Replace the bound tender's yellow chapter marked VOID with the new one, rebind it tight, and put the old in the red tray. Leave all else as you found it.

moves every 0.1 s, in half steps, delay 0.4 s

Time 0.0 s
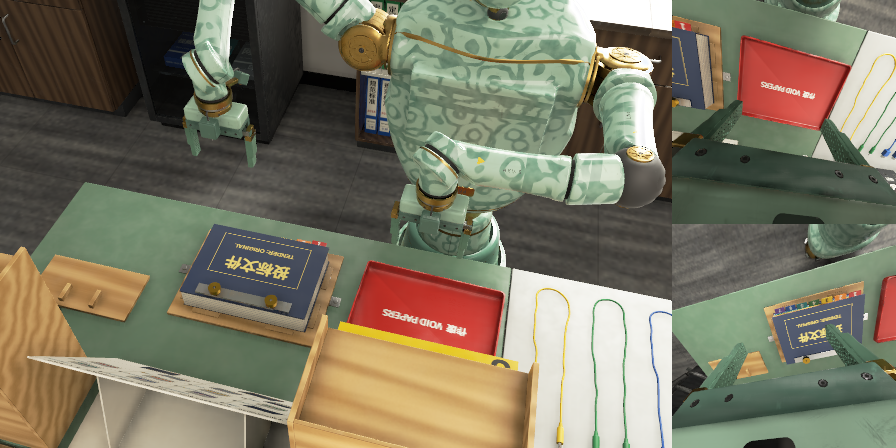C549 R447725490501600500596499471110e459639554 L544732438499600500596500470110e615675425

hold
B500498500
B499494501
R499500502 B498489501
B498483502
B497478503
L499498502 B496473503
B495468504
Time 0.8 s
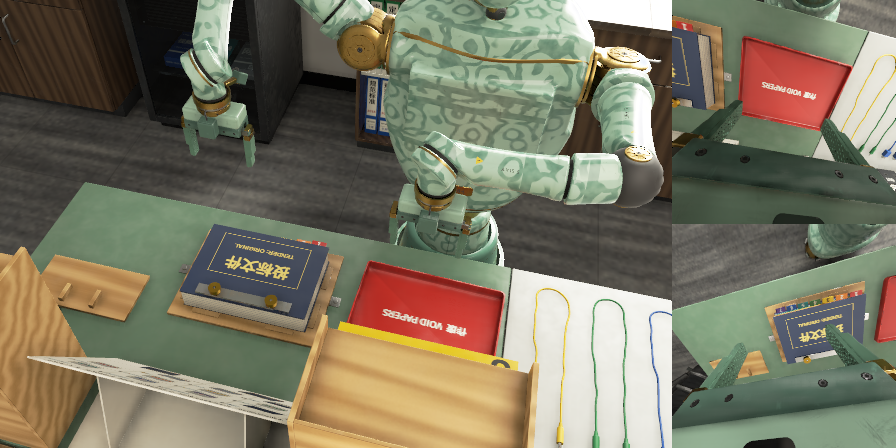C549 R445724490501600500596499471110e456639555 L542732438499600500596501471110e613675426

B495464504
B494460505
B494457505
B494455505
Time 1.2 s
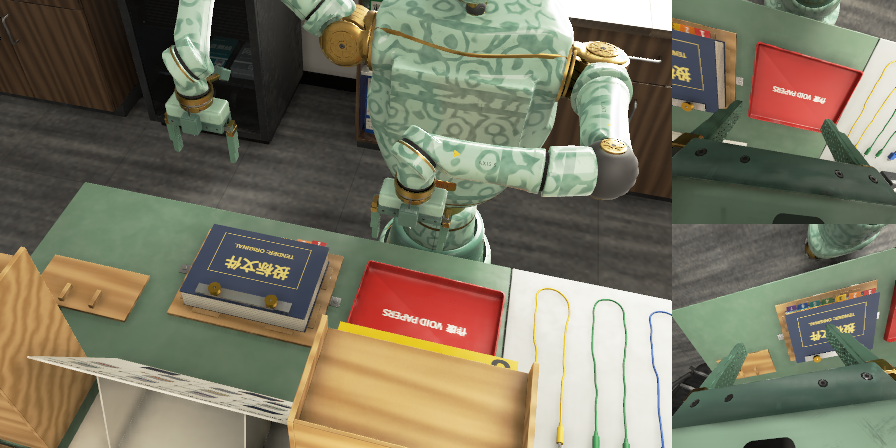C549 R434724494501600500596499472110e446639559 L532732443499600500596501472110e603675431

B493454505
B493454506
B494454506
B494454505
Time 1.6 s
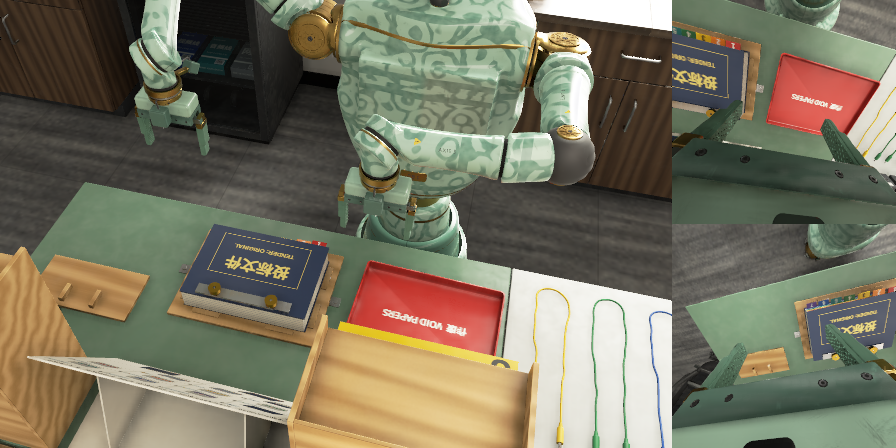C549 R418725500501600500596499473110e428639565 L516732450499600500596501473110e587675440

B494455505
B494458505
B494461505
B495464504
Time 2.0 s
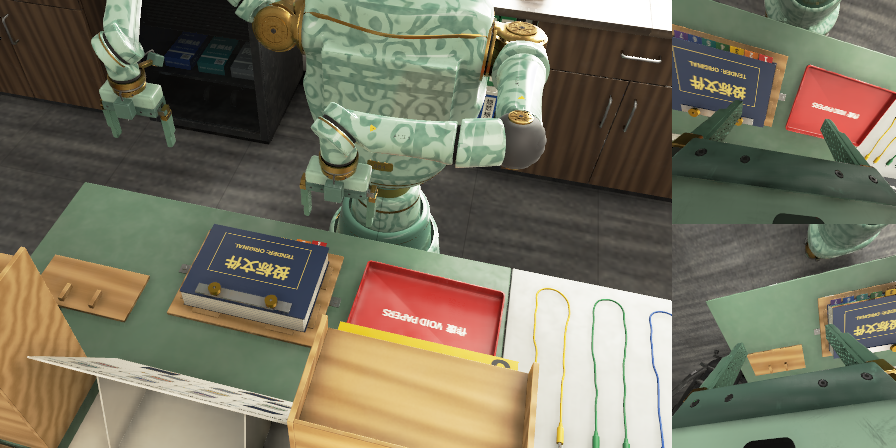C549 R400725506501600500597499475110e409639571 L498732458499600500597501475110e570675448

B495468504
B496473503
B497478502
B498483502
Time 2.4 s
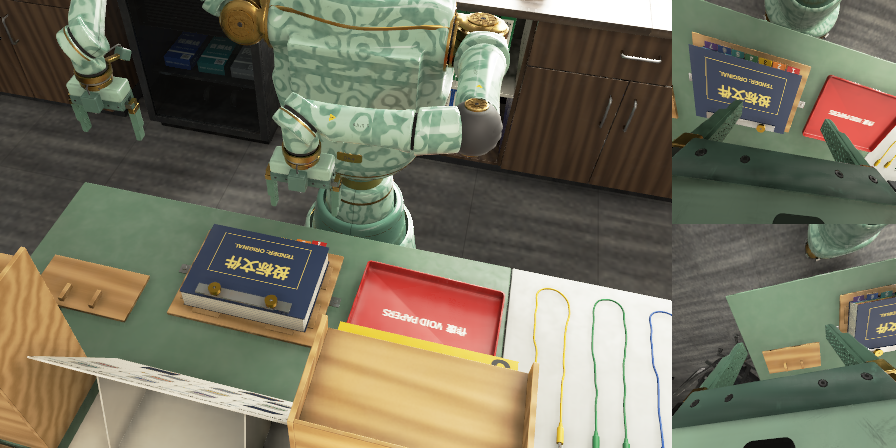C549 R384725511501600500597499476110e392639576 L483732464499600500597500476110e555675456

B498489502
B499495501
hold
L503500499
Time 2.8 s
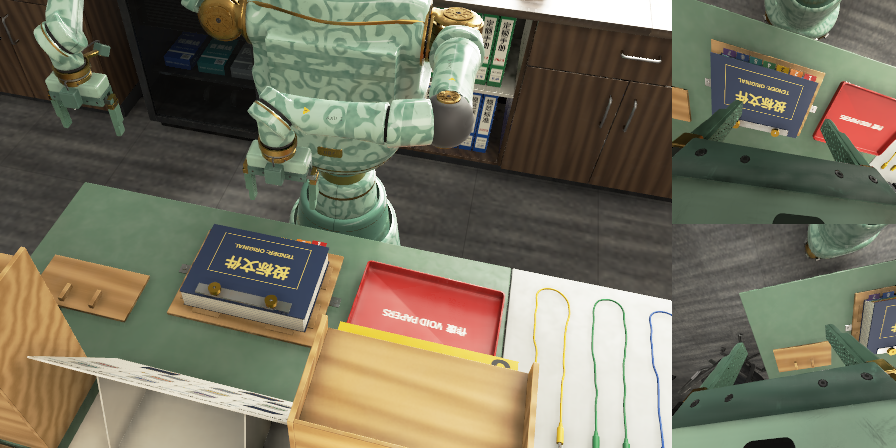C549 R375725514501600500597499477110e383639579 L475732468500600499597500477110e547675460

hold
hold
hold
hold
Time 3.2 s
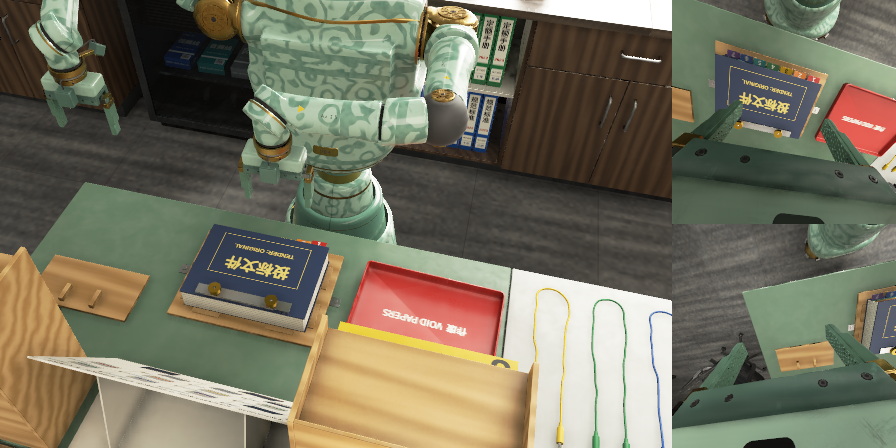C549 R374724514501600500597499477110e381639579 L474732468499600500597501477110e546675460

hold
R499500502500502500500
R498506504499508497500e494510508
R498514508497518494500e486524518
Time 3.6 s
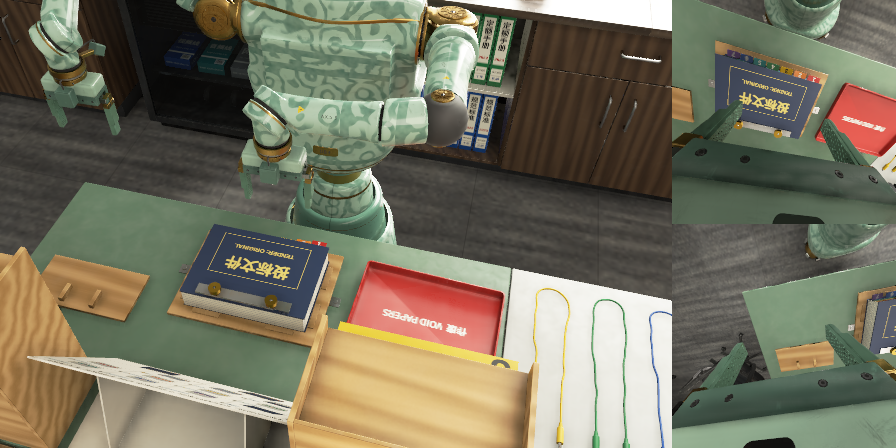C549 R374725514501600500597499477110e381639579 L474732468499600500597500477110e546675460

R496524512496528491500e480540525
R497534510497538489500e474556527
R505546507498546483500e468572526
R515558501500550479500e465586520
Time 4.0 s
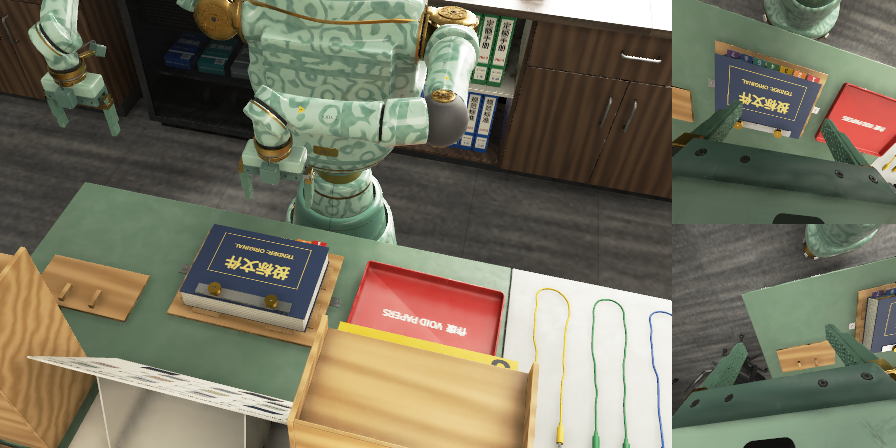C549 R373726514503600499596497471110e380641581 L474732468499600500597501477110e546675460

R528568490502552479500e464598508
R542574477506552476500e465608493
R559574461510550476500e468608474
R573568448515544481500e472606451
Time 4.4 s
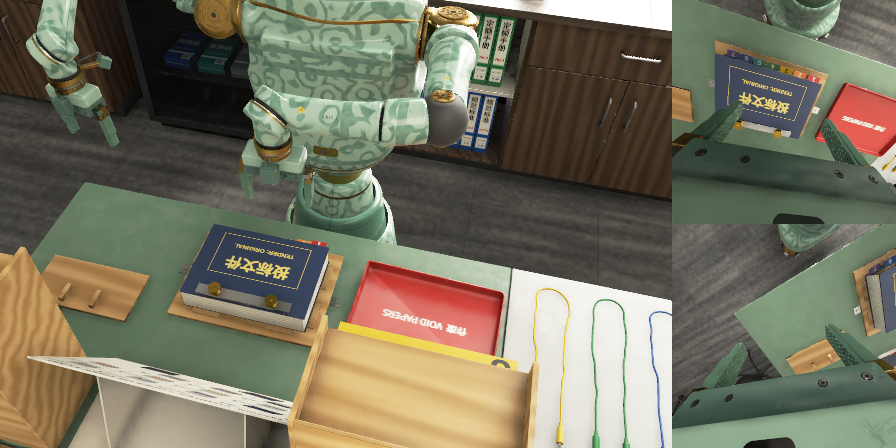C549 R374736516514599495579485441110e373657587 L474732468499600500597501477110e546675460

R583560438517540484500
R589548430518534491500e487584409
R593538427518530500500e496564396
R587522426516526508500e504538385
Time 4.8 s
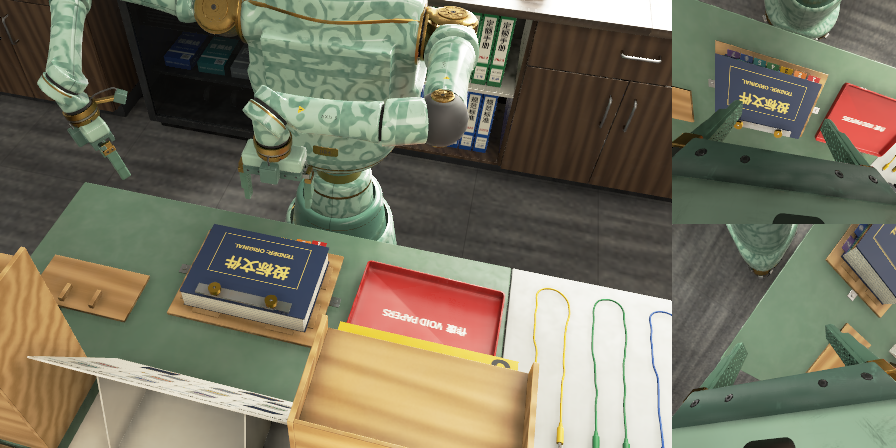C549 R387752508529595494549480415110e366681581 L474732468499600500597500477110e546675460

R579512431513522514500e512522387
R565502437509520521500e519504392
R552494444505518525500e522490403
R541490452500516525500e524480416
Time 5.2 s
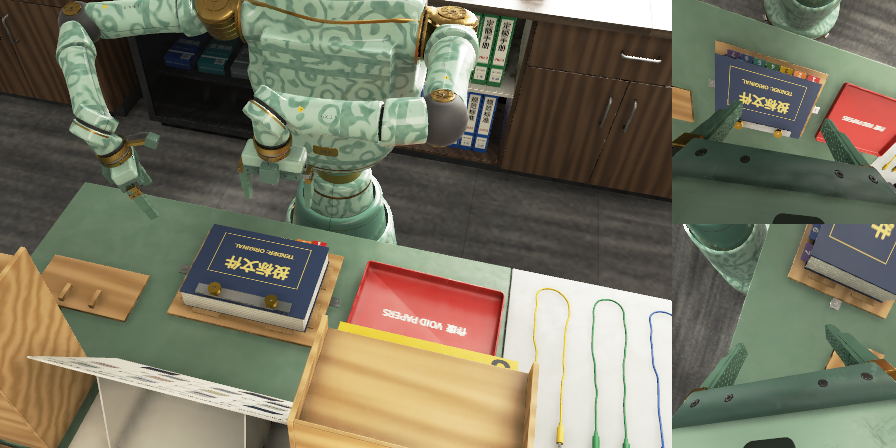C549 R406761492530595501527493404110e365695558 L474732468499600500597500477110e546675460

R530488460497514523500e523474431
R520488467496512520500e523476444
R510490476496510516500e515478463
R505492487497506510500
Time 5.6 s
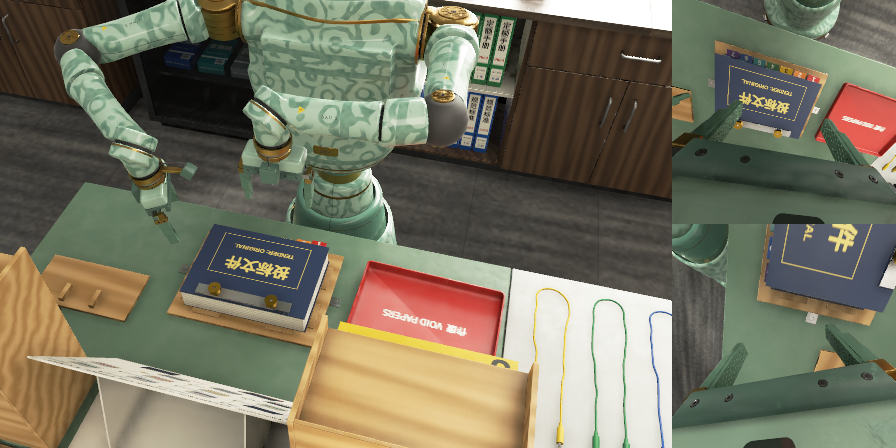C549 R419761479513599503514501401110e370694536 L474732468499600500597500477110e546675461

R503496495
R503496499499500502500
hold
hold
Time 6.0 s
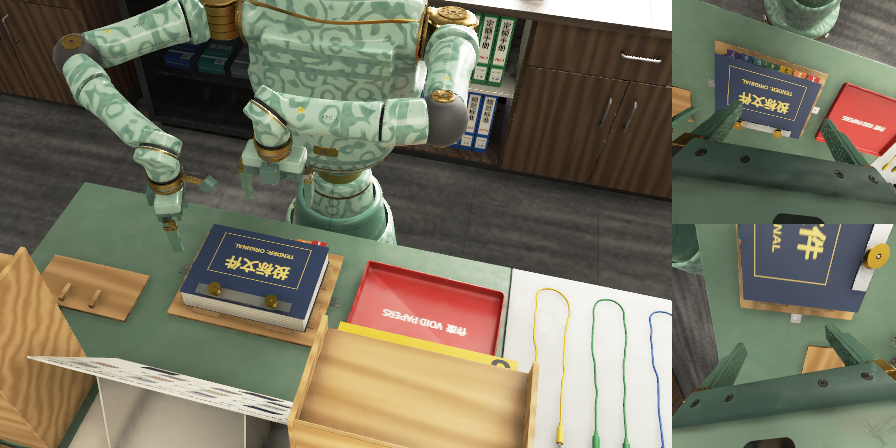C549 R421759474501600501507501400110e374689527 L474733468499600500597500477110e546675460

hold
hold
R499500502
hold
hold
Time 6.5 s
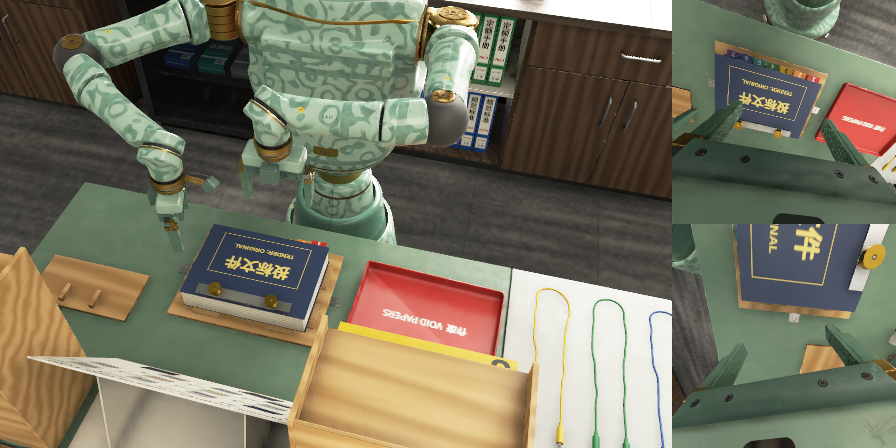C549 R422759473500600500507500400110e374689526 L474732468499600500597500477110e546675460

R538498470500500500487 L539508473483518489500
R576498438500500500474 L578516446467534476500
R589498425 L594516434460538472500
R588498427498500499486 L592514433460540472500e543500496
R588498429 L588514436461540470500
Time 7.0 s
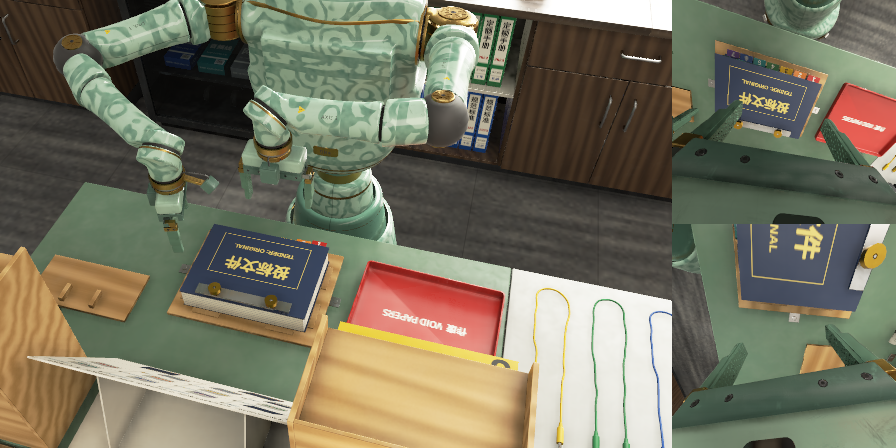C549 R424759471500600500507500400097e376689523 L477733466503600494596496472110e547675460

R588498429498500499487 L588514436460540470500
R588498427 L588512436459540471500
R588498427497500501487 L587512438460540472500
R588498427 L586512437461540470500e583542506
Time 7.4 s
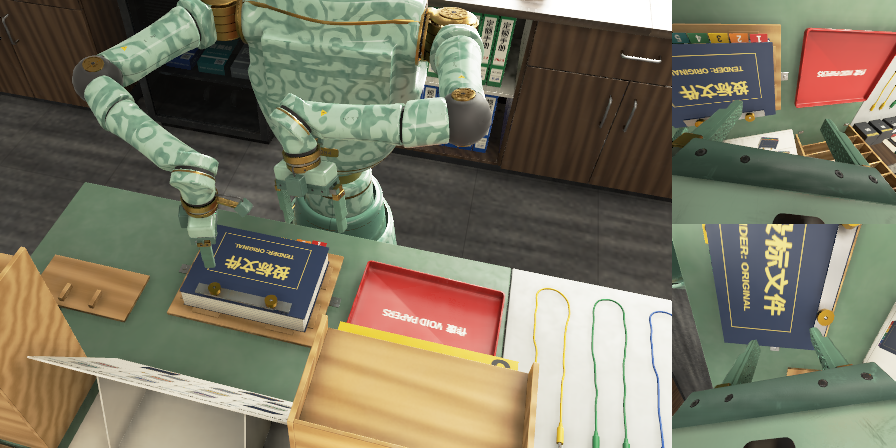C549 R444759455500600501507501400070e392690504 L497737452517591463580466451110e558674459

R581498432 L583510438459540471500e588548513
R551500459 L584510440459540471500
L583510442460540472500
R500498500 L578510442460540472500
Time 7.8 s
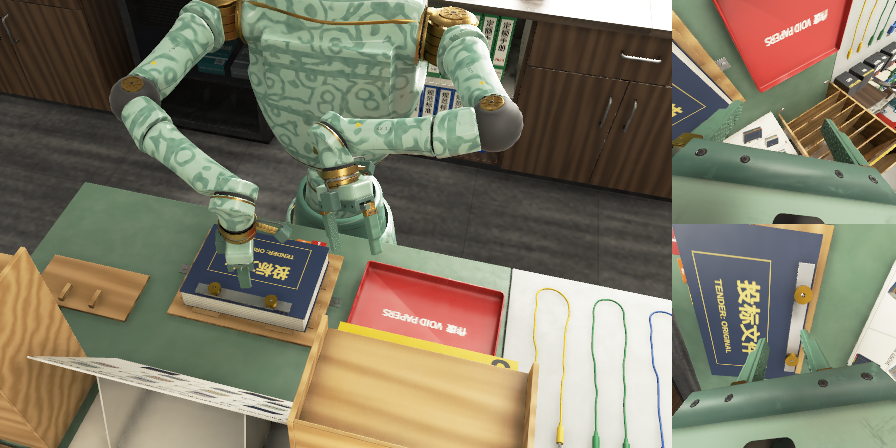C549 R463759439500600501507501400044e415691491 L516740437518571432553435445110e573680460

L577510444459540471500e600518551
L580510443459540471500e601524562
L575508449464538474500e590522566
L546506472477526483500e554512544
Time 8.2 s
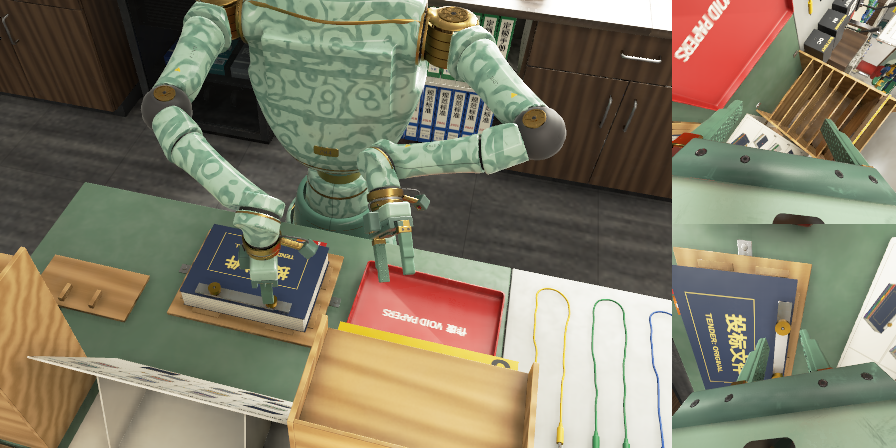C549 R470759434500600500507500400044e423692489 L533742424507545411521412457110e595687466

hold
hold
L502500501500500500500
hold
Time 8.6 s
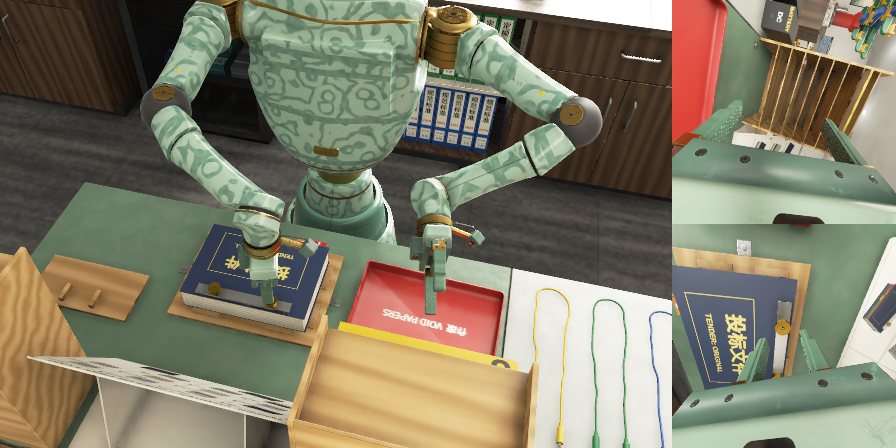C549 R470759434500600500507500400044e423692489 L548744414489521403496402479110e612691478

hold
hold
L497498501
hold
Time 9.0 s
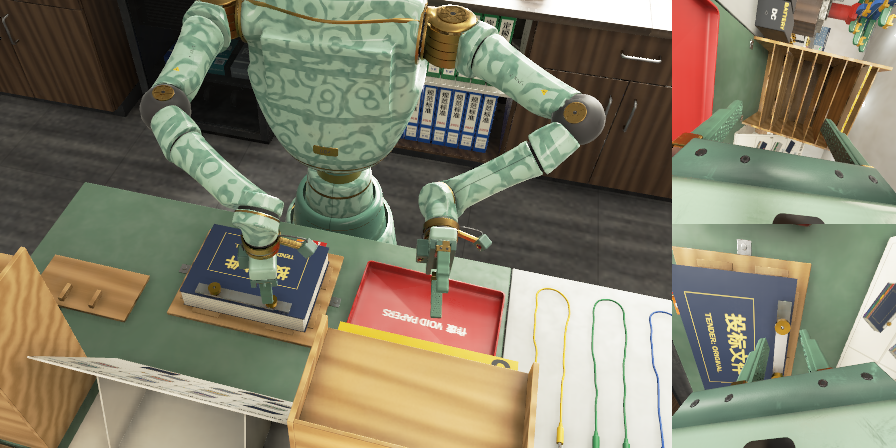C549 R470759434500600500507500400044e423692489 L548744414488521403495402480110e612691479

hold
hold
R504530502503494499492
R505558503503490499500
R504556502501492498500 L499500502
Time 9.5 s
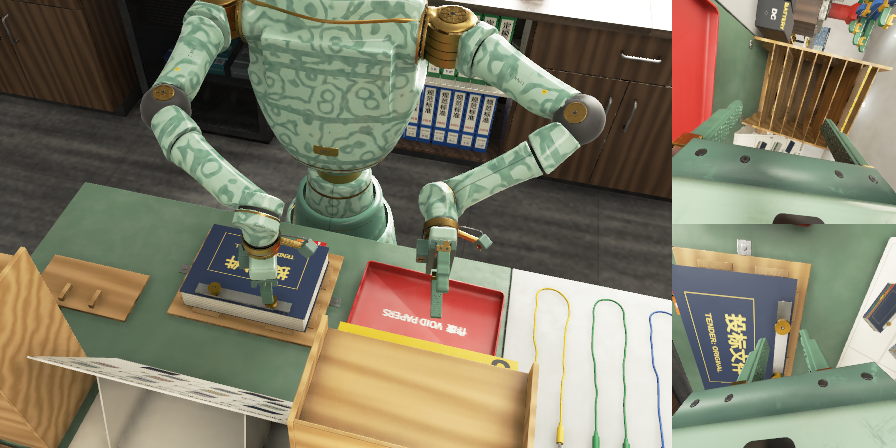C549 R470759434500600500507500400044e423692489 L548744414488521403495402480110e612691478

R502536501
R501516503
hold
hold
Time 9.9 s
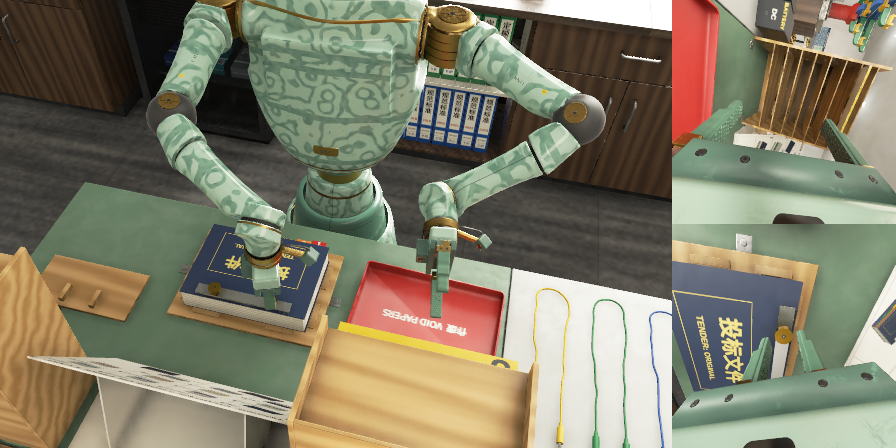C549 R470768434501600501512501401036e426698489 L548744414488521403495402480110e612691478

R500498500500500500464
hold
hold
hold
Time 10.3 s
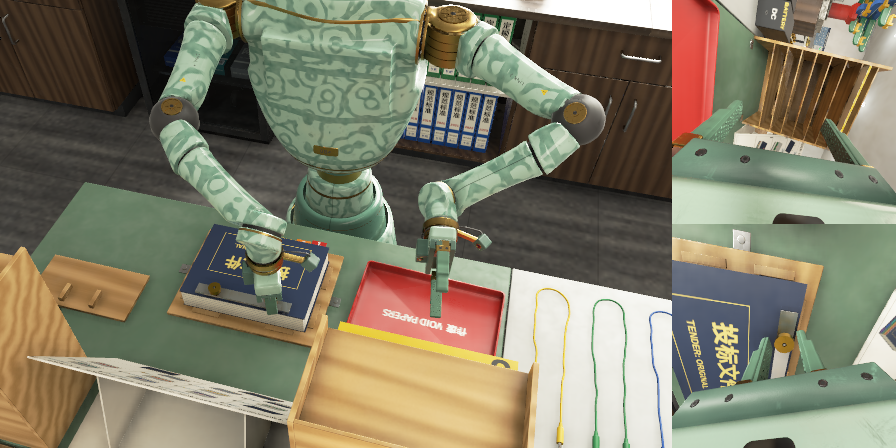C549 R471770434501600501512501401036e426699489 L548744414488521403495402480110e612691478

L502498501
hold
hold
hold
R500498500500452500500
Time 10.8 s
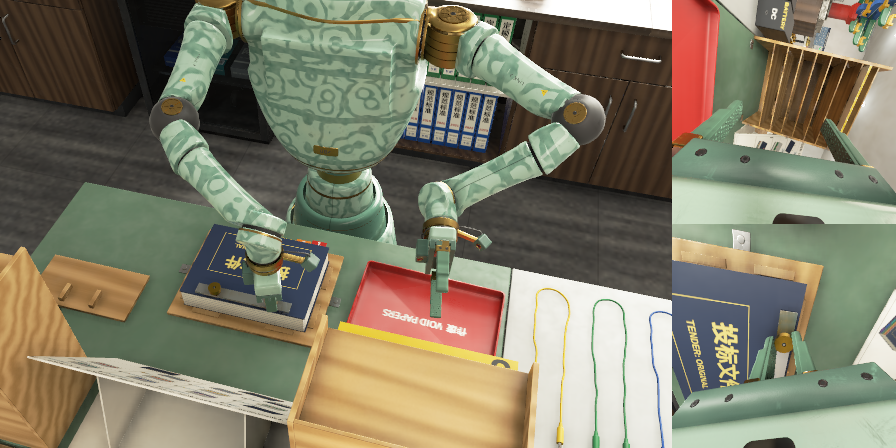C549 R471770434501600501512501401023e426699489 L548744414488521403495402480110e612691479

R500498500500404500500
R500498500500386500500
R500498500500386500500
R500500500500384500500
R500500500500386500500
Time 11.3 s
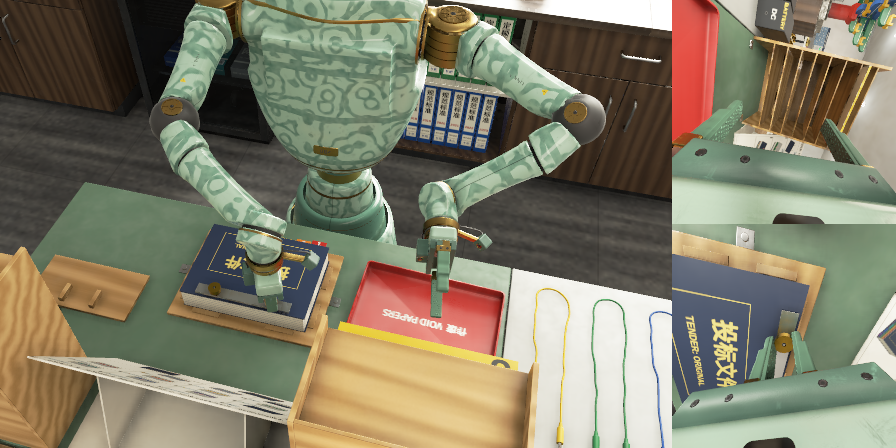C549 R471770434501600501536501407023e426701489 L548744414488521403495402480110e612691479

R500500500501386498500
R500500500501386498500
R500500500499386497500
R500500500499386497500
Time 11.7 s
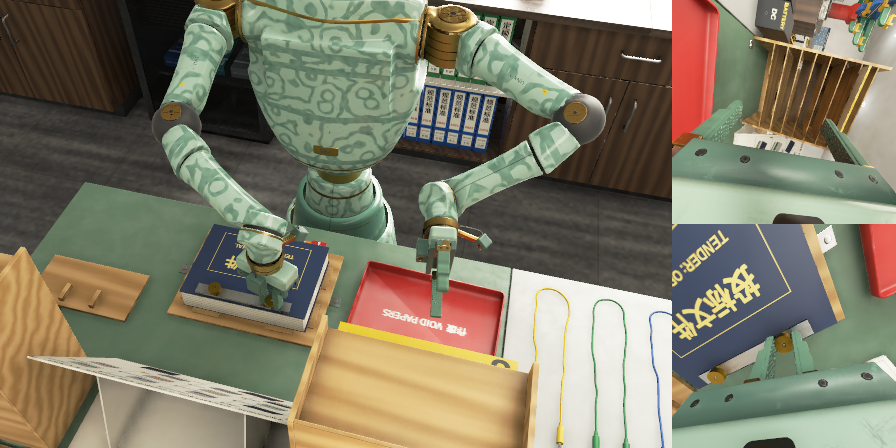C549 R470770434500600501594500467023e426704490 L548744414488521403495402480110e612691479

R500500500501386498500
R502500501500386500500
R502500501501386498500
R502500501501386498500
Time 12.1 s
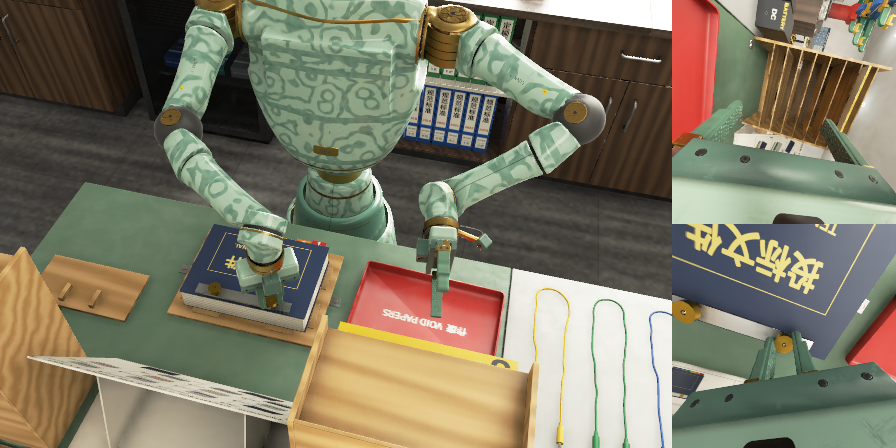C549 R470770434500600501586499551023e426707491 L548744414488521403495402480110e612691479

R502500501501386498500
R502500501501386498500e500504500
R502500501501386498500
R502500501501386498500
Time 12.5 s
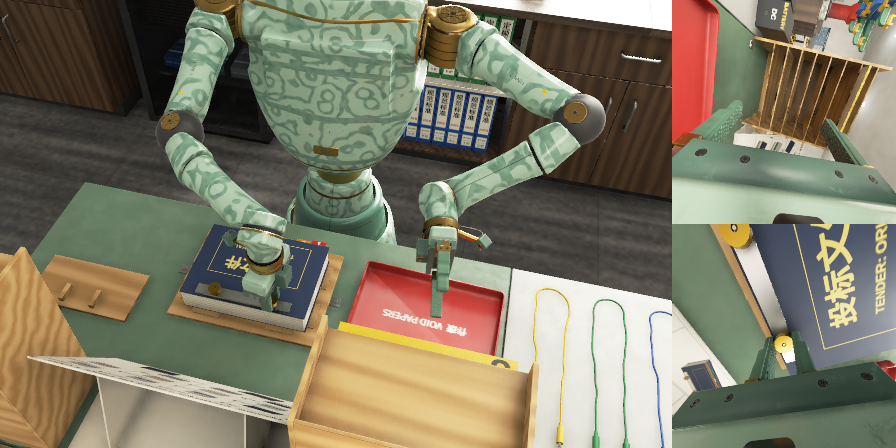C549 R470770434501600501517499599023e427710492 L548744414488521403495402480110e612691479

R501500503501388498500
R501500503501388498500
R501500503501386498500
R501500503501386498500
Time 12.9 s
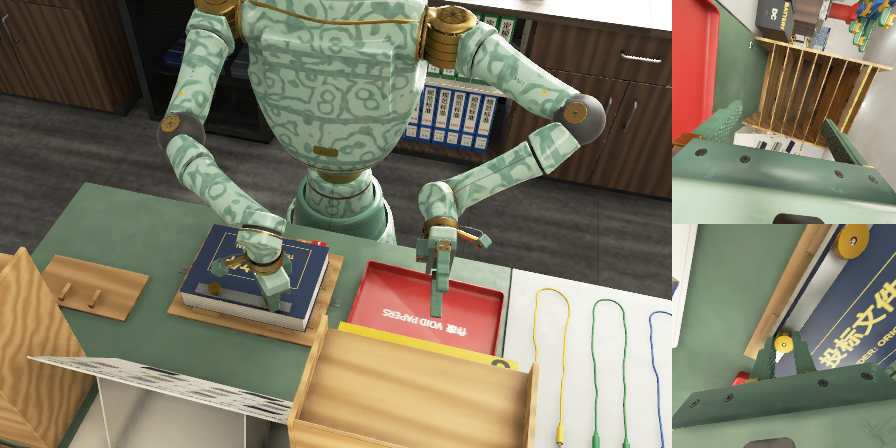C549 R470770434501600501435500576023e427711492 L548744414488521403495402480110e613691479

R501500503501386498500
R501500503501386498500
R501500503501386498500
R501500503501394498500
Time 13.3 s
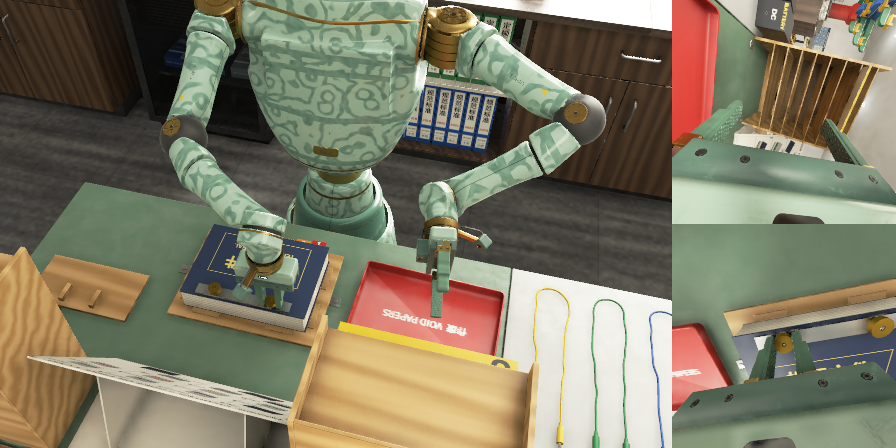C549 R470770434501600501400501501023e428713492 L548744414488521403495402480110e613691479

R501500503501436498500
R501500503503478499500
R501500503503496499500
hold
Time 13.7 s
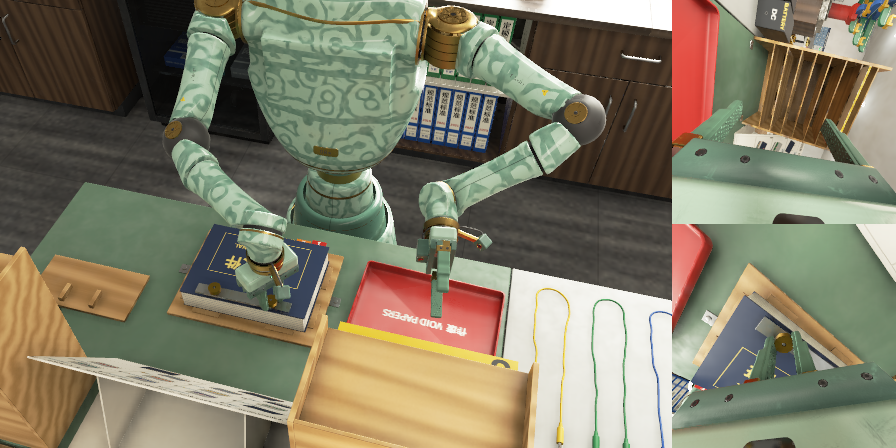C549 R470770434500600500435501424023e429715493 L548744414488521403495402480110e613691479

R499500502501500498513
hold
hold
hold
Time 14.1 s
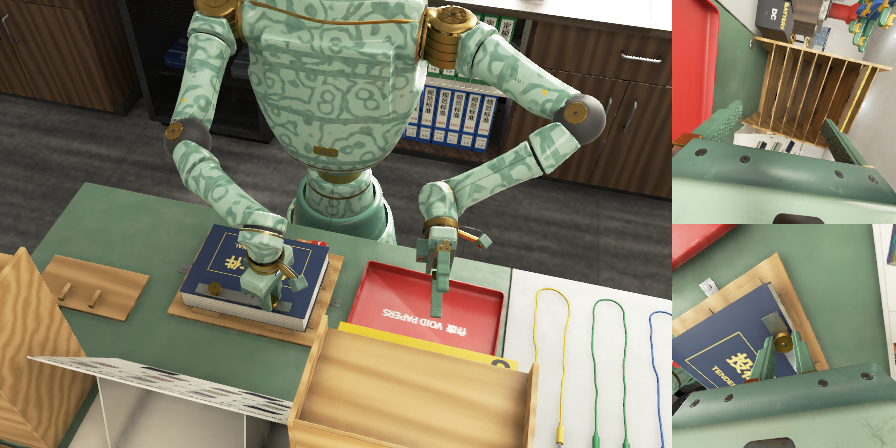C549 R471770434500600501450501413023e429715493 L548744414488521403495402480110e613691479

R502498501500508500500
R500498500500550500500
R499498502500594500500e496488495
R499498502502614501500
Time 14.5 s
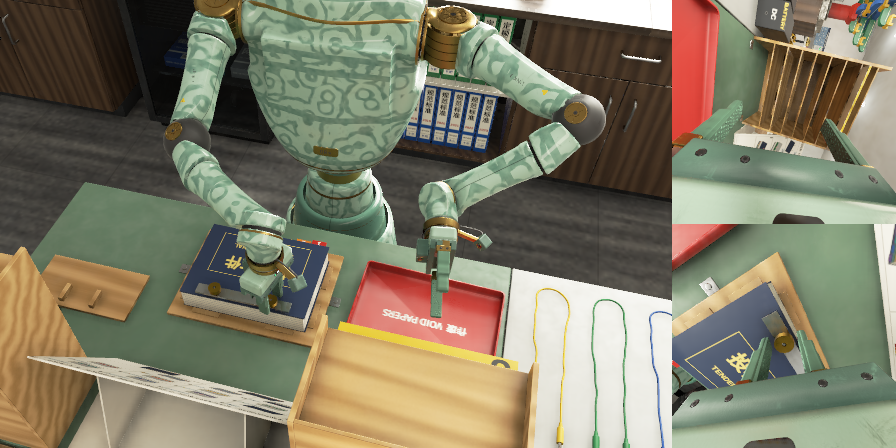C549 R470770434501600501450501413036e429715493 L548744414488521403495402480110e613691479

R499500502500616500500
R500500500499616502500
R500498500499616502500
R500498500500616500500
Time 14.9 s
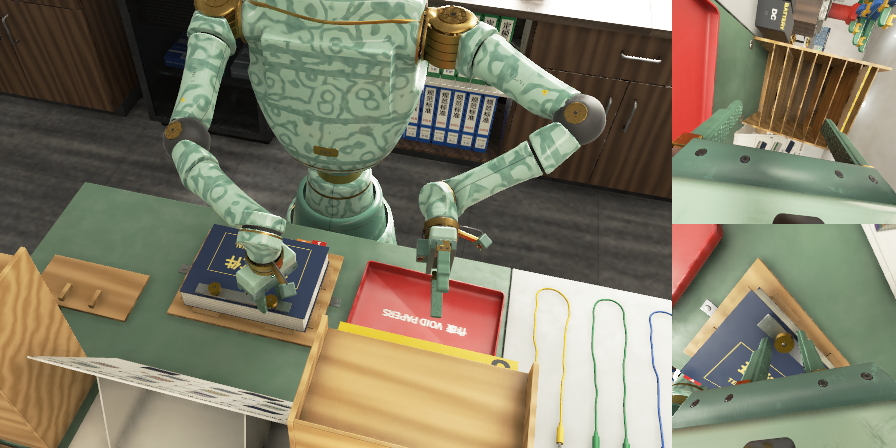C549 R470770434501600501416502446036e428714493 L548744414488521403495402480110e612691479

R499498502500618500500
R499498502502618501500
R502500501502616501500
R502500501499616502500e496484495
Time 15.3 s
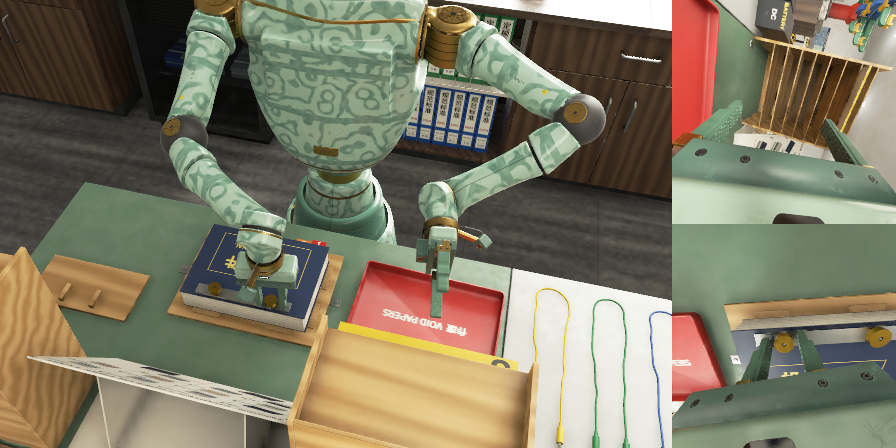C549 R470770434501600500405501532036e427712492 L548744414488521403495402480110e612691479

R500498500499616502500
R497498501500616500500
R499498502500616500500
R499498502500616500500
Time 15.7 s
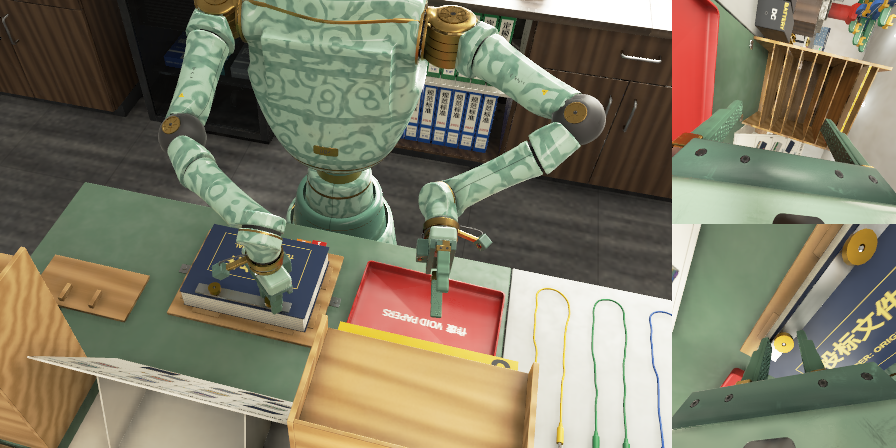C549 R471770434501600501466500594036e427710492 L548744414488521403495402480110e612691479

R502498501500616500500
R502498501500616500500
R500498500500618500500
R499500502500618500500
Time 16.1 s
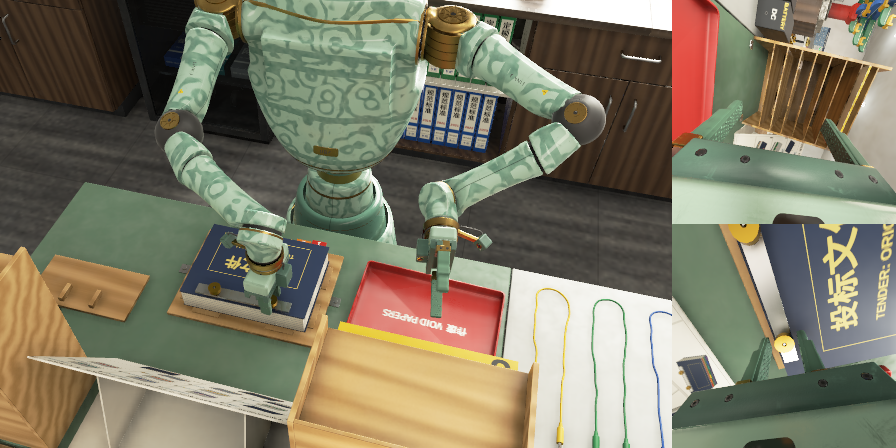C549 R470770434500600500552499586036e426708491 L548744414488521403495402480110e612691479

R499498502500616500500e498482495
R500498500500616500500
R500498500500616500500
R501498503500616500500
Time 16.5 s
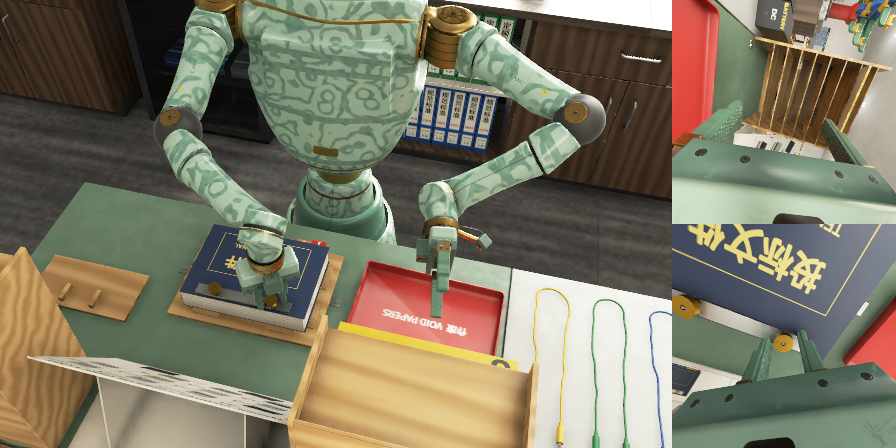C549 R471770434500600501599500513036e426706490 L548744414488521403495402480110e612691479

R499498502500616500500
R500498500500616500500
R500498500500608500464
R500500500500568500500
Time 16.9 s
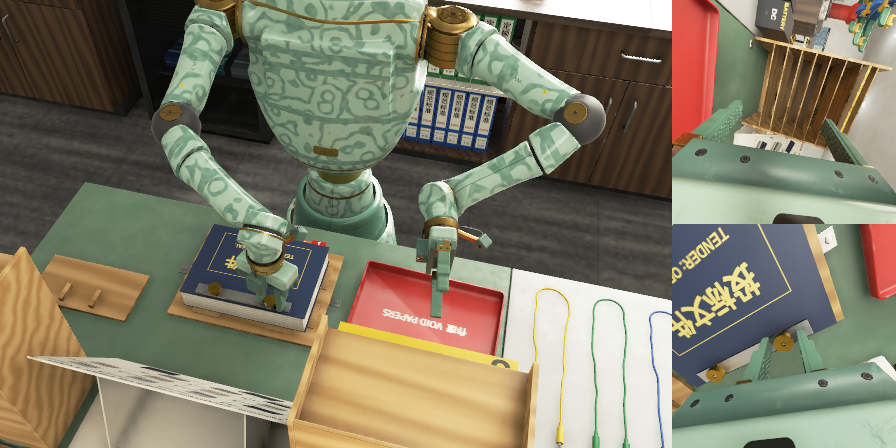C549 R471770434500600501572500431036e426702489 L548744414488521403495402480110e612691479

hold
hold
R500498500500492500500
R499498502500450500500
